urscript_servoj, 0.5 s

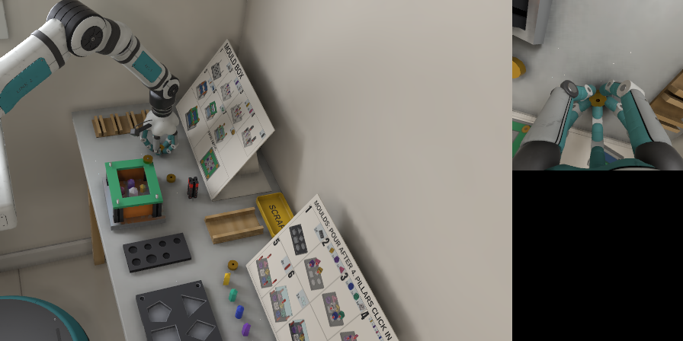R joints -29 64 79 0 37 -31, 595 299 16, 0 0 -100, 50 86 0, 21, tips 0 -18 147, 18 -6 146, 11 15 146, -11 15 147, -17 -5 146. Torso joints 780. Base. Camera 204 -952 1335, 36 60 -72, 92 -36 15
servoj([-0.5086, 1.1170, 1.3722, 0.0000, 0.6516, -0.5354])
rq_move(221)
set_thumb([0.000, -0.018, 0.147])
set_index([0.018, -0.006, 0.146])
set_middle([0.011, 0.015, 0.146])
set_ring([-0.011, 0.015, 0.147])
set_little([-0.017, -0.005, 0.146])
set_torso([0.780])
set_base([0.000, 0.000, 0.0000])

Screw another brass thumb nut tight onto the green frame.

servoj([-0.4315, 1.0008, 1.4790, -0.0028, 0.6614, -0.9123])
rq_move(245)
set_thumb([0.000, -0.007, 0.141])
set_index([0.005, -0.001, 0.139])
set_middle([0.002, 0.003, 0.138])
set_ring([-0.002, 0.002, 0.138])
set_little([-0.003, -0.002, 0.138])
set_base([0.000, 0.000, -0.0001])
